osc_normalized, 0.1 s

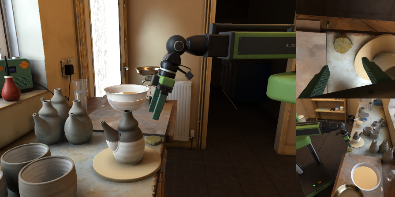R 354 579 123, 14 27 -95, -88 47 0, 76. Camera -271 1058 388, 78 -57 -26, -59 -81 0

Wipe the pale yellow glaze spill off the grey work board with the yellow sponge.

done
